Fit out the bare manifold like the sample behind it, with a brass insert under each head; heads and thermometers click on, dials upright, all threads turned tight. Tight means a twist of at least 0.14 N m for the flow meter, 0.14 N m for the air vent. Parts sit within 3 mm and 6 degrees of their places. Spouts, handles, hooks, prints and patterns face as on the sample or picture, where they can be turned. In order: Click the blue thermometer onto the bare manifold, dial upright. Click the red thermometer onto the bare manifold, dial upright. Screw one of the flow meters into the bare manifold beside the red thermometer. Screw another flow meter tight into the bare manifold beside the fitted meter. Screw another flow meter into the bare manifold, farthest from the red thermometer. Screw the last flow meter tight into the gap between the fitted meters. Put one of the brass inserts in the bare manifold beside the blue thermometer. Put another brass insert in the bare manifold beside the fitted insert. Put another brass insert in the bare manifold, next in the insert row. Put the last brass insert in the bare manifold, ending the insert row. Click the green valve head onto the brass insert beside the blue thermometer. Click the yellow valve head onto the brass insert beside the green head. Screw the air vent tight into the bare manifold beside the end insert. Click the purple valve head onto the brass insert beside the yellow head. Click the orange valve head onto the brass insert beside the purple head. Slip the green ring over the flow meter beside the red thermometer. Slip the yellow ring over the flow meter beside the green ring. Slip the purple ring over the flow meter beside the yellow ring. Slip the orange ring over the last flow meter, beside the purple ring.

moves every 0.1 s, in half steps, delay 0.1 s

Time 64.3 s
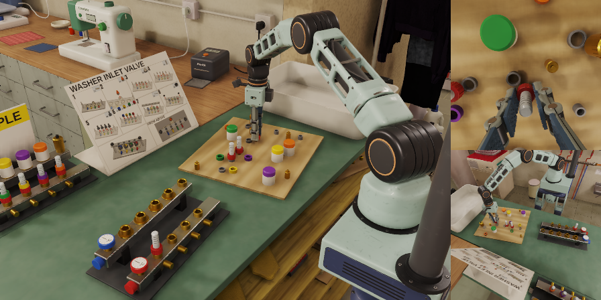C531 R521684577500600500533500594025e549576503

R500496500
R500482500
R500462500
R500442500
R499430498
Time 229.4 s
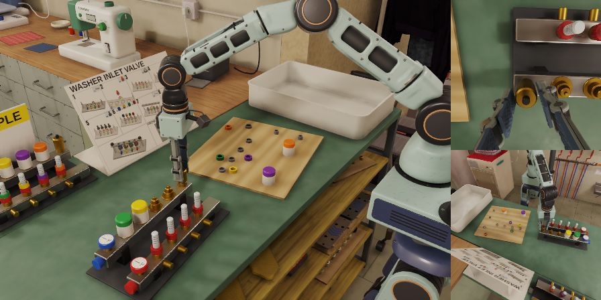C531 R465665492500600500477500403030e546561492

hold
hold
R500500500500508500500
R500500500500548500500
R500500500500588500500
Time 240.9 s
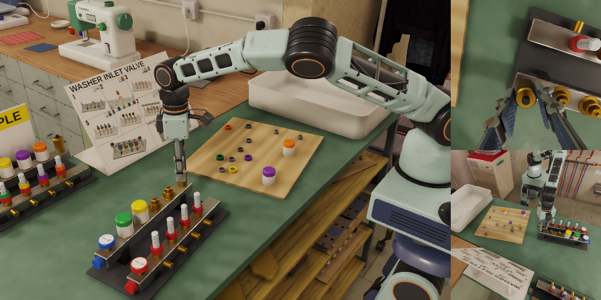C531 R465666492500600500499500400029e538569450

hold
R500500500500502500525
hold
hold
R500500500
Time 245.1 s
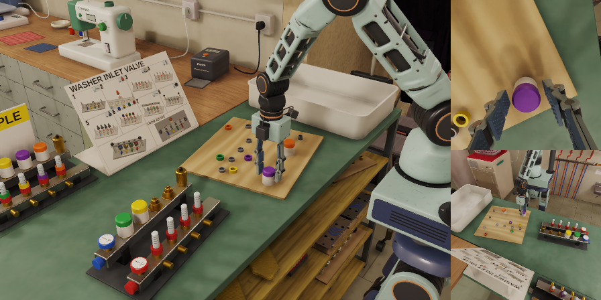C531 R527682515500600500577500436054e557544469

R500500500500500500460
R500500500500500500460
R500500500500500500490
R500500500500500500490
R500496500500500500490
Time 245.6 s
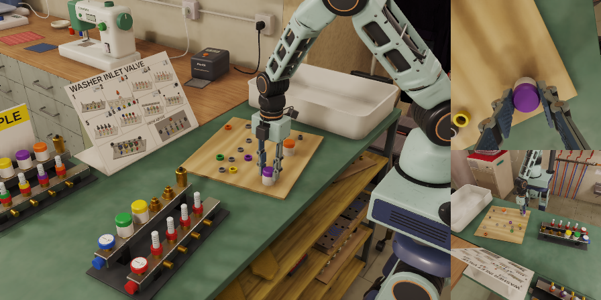C531 R527682515500600500577500436036e557543469

R500482500
R500464500
R500446500
R500432500
R496428498
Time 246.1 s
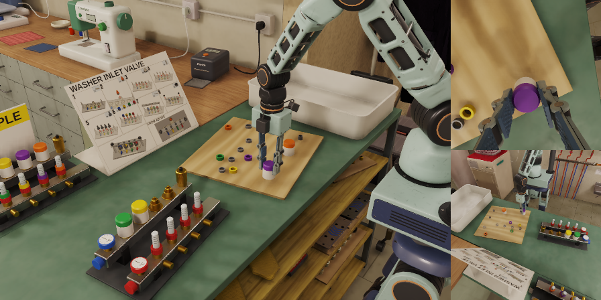C531 R527673515500600500577500436036e564538466

R488432492500500500500e534476476
R466444479500496500500e518488472
R442456466500492500500e502500475
R424470457502488499500
R414476450500484500500
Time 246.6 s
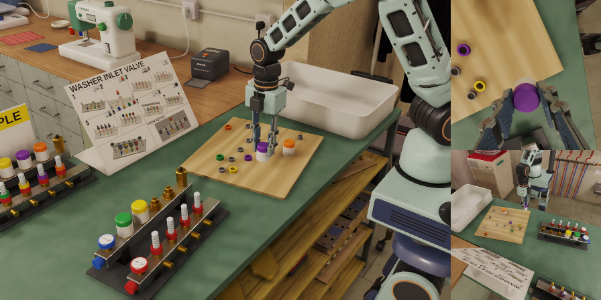C531 R520658511500600500579500438036e569535460

R412480447500484500500
R412484447498484501500
R410486448498484501500
R409486446498484501500
R412486447500484503500
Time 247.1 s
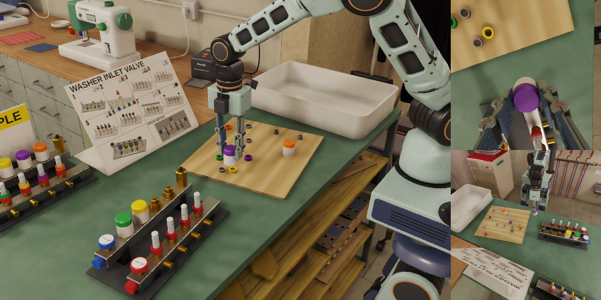C531 R493652495501600500588499452036e559543454

R412484447500484503500
R410484445498484501500
R409486446498484501500
R410490448500484503500
R410490448500482503500
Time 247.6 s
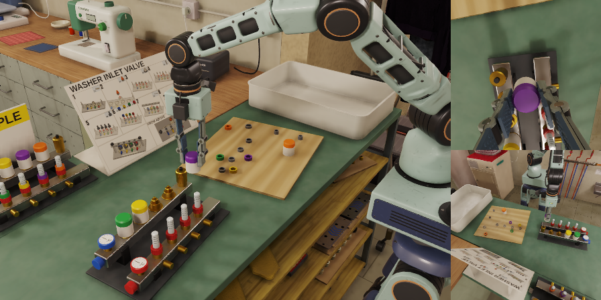C531 R472648481501600500593499464036e549552452

R418498454500482500500
R428508459498484501500
R450518472500488503500
R473520484500490503500
R489512494
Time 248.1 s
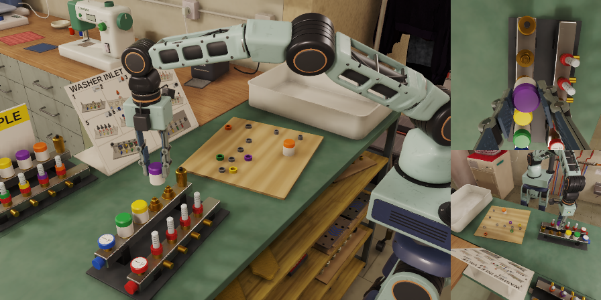C531 R451650469501600501598500480036e536570453

R497504500498498501500
hold
hold
R499514496
R499530490
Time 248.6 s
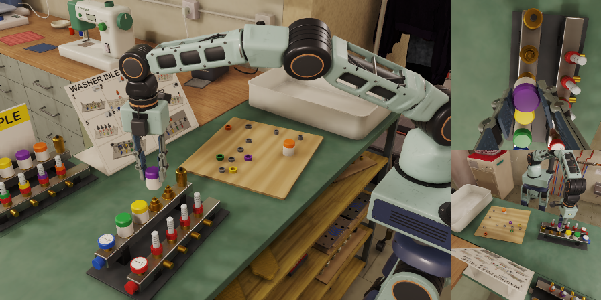C531 R450651469500600500598500481036e536571453

R499536490
R499532493e497512487
R499528498
R500524500
R500522500
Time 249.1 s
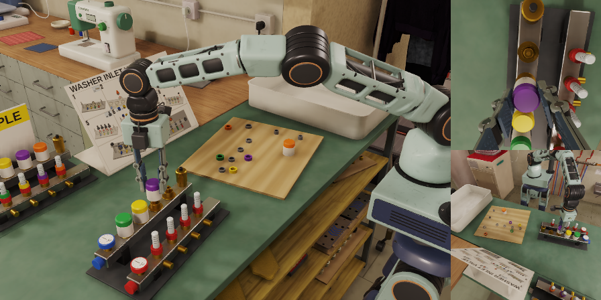C531 R450659467500600500598500482036e535573451

R500522500
R500524500
R500524500
R500526500
R500534500
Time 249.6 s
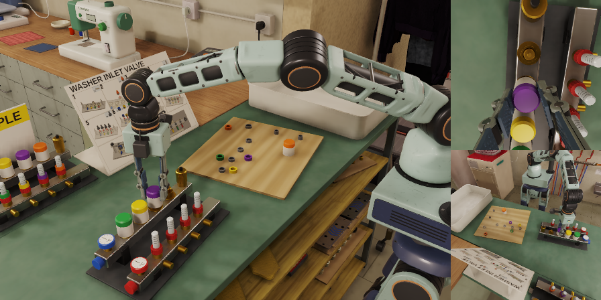C531 R450664467500600500598500482036e534575451

R500538500
R498546501
R498546501
R498536501
R500524500
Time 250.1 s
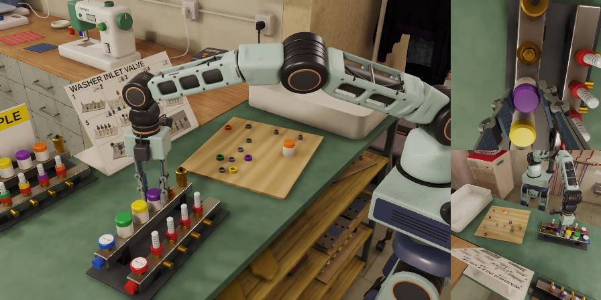C531 R450666467499600500598501482036e534577451

R500512500
R501504502
R500498503
R500496503
hold
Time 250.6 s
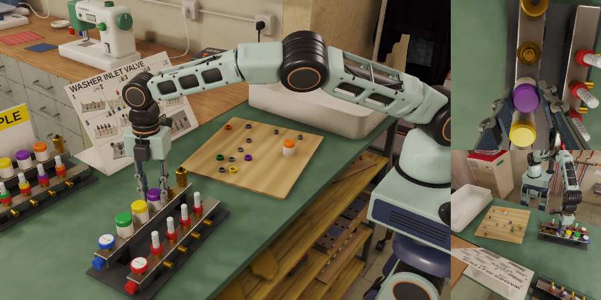C531 R450666467499600500598501482036e534575451

hold
R500496500500500500518
hold
hold
hold
R500502500
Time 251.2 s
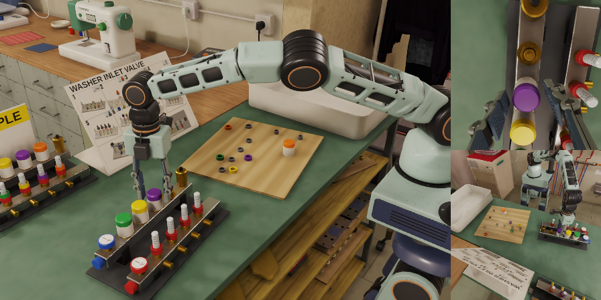C531 R450666467499600500598501482054e534575451

hold
R500492500
R500474500
R503454503
R509442508
R525446523
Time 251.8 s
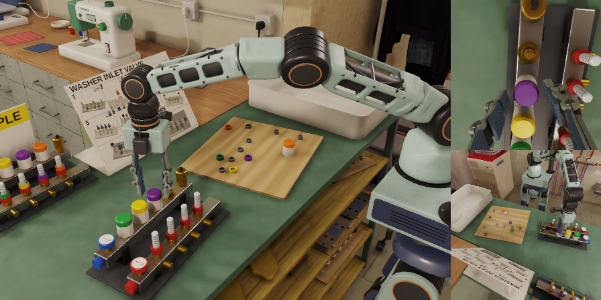C531 R450660467499600500598501482054e535573451

R547462542
R565480557
R574492568
R578498572e538448510
R578502570
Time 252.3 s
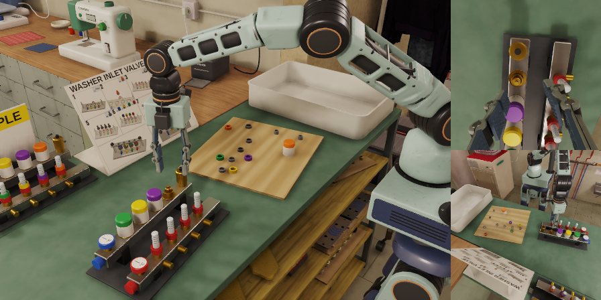C531 R466651482499600500598501482054e547555454

R578504570
R580504574
R578504572
R578504572
R577504571
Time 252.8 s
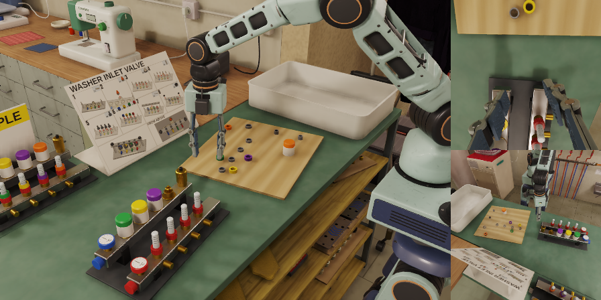C531 R485653499499600500598501482054e555546459

R578504572
R578504570
R578504570
R578504572
R578504572e516490528
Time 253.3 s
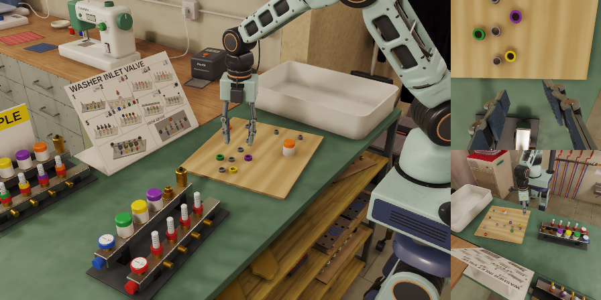C531 R506654519499600500598501482054e563539468

R577504571
R576504569
R577506571
R577508571
R577514571
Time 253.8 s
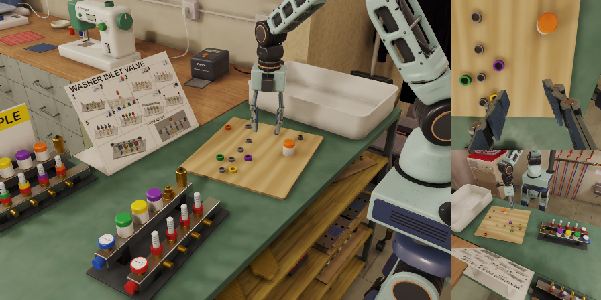C531 R528655539499600500598501482054e568536477

R576524569
R562540557
R545556540
R525558523
R509548508
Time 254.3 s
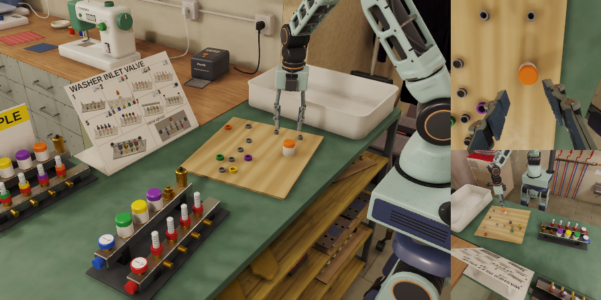C531 R546666556500600500598500482054e567541492

R501530502
hold
R500502500
hold
hold
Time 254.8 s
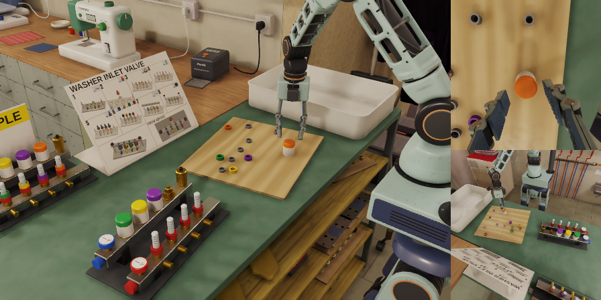C531 R547671556500600500598500482054e566543494

R499512498
R499526498
R500538500
R500540500
R500534500
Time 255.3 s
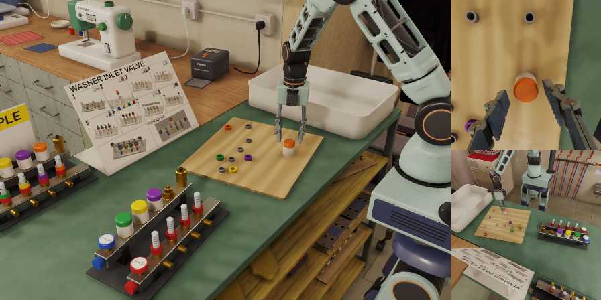C531 R547676556500600500598500482054e564545496

R500526500
hold
R500504500
hold
hold
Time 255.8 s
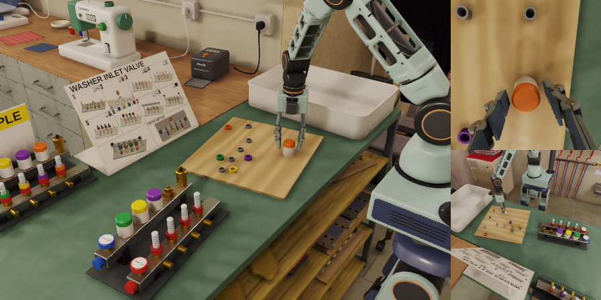C531 R547682556500600500598500482054e562548498

R500500500500500500460
R500500500500500500460
R500500500500500500460
R500500500500500500460
R500500500500500500463
hold
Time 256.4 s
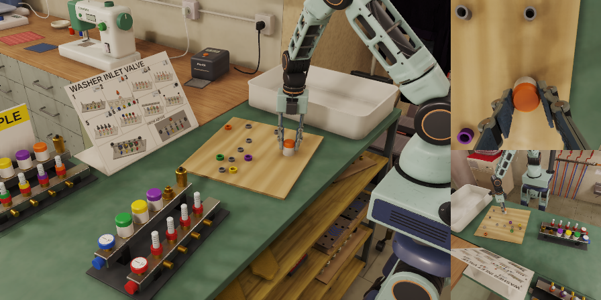C531 R547682556500600500598500482037e562548498

R500496500
R499482498
R493466495e502486477
R476456481
R456452464
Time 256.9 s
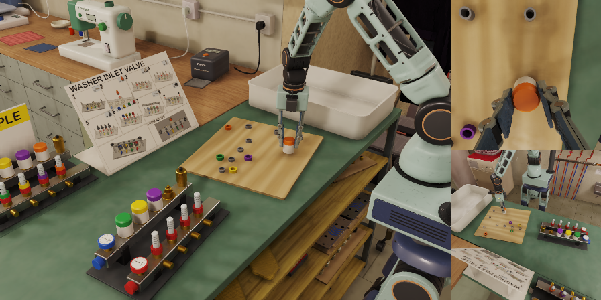C531 R546678556499600500598501481036e563546496

R440456449499500498500
R429460439
R424468436
R423472435
R420472434
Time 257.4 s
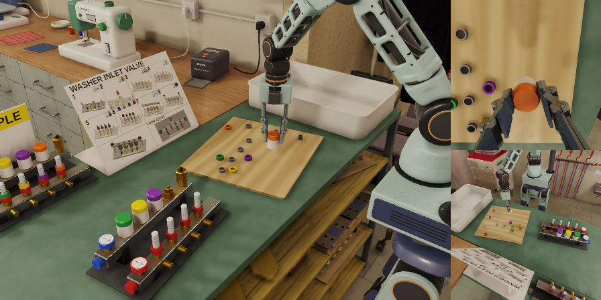C531 R530667542500600500598500481036e562541482

R423472435
R421472436
R423472435
R423472435500500500500
R423472435e482514460
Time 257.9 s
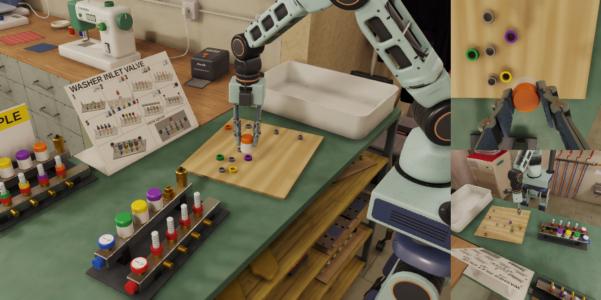C531 R508659524500600500598500481036e559541471

R423474435
R421474436
R421472436
R423472435
R423472435
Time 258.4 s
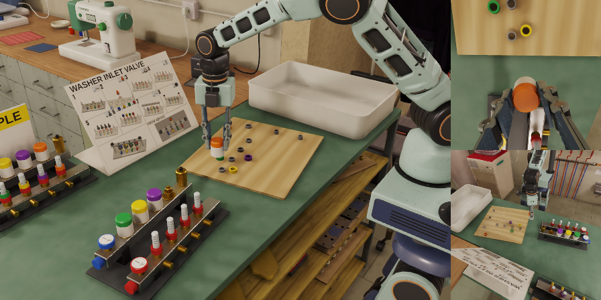C531 R487651506500600500598500481036e554546461

R423474435
R420478434
R420484434
R431502441
R443518452
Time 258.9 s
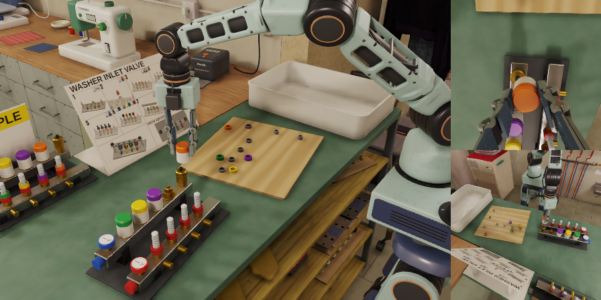C531 R464645486501600500598499481036e543559456

R465530472
R487532490
R497520500
hold
hold
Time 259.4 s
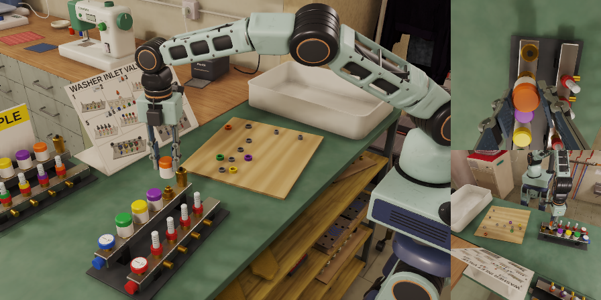C531 R457651480500600500598500481036e540564456

hold
R502514496
R501530492
R499536490
R498530494e494514490
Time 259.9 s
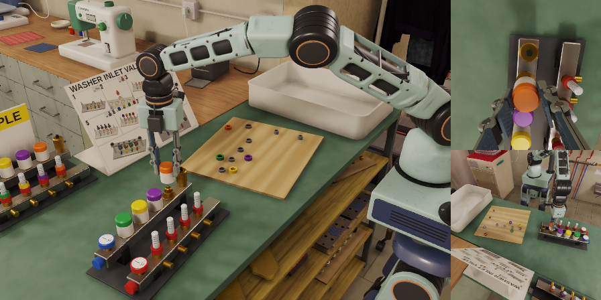C531 R457655479500600500598500481036e539565455

R499526498
R501526502
R501522502
R500522500
R500522500
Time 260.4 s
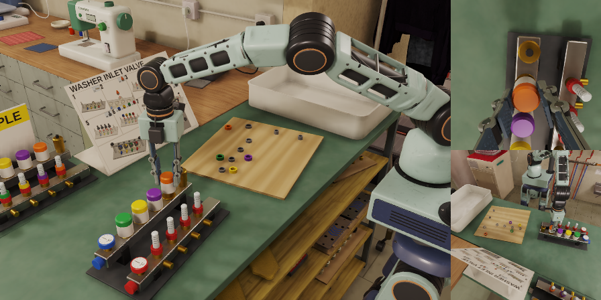C531 R457663479500600500598500482036e537568454

R500524500
R500524500
R500532500
R500536500
R500544500
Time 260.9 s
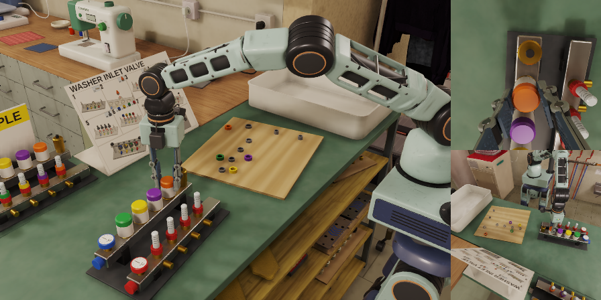C531 R457665479499600500598501482036e537569454

R500542500
R500534500
R500524500
R500512500
R500502500
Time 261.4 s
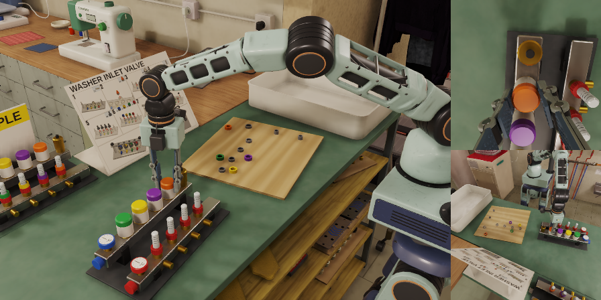C531 R457666479499600500598501482036e537570454

R500496500
hold
hold
R500496500500500497516
hold
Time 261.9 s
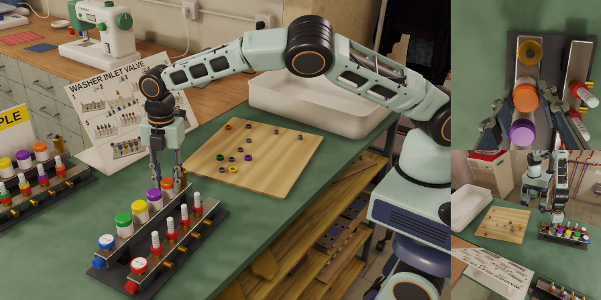C531 R457666479499600500598501482036e537569454

hold
R500500500500500500500
R500492500
R500474500
R501456504
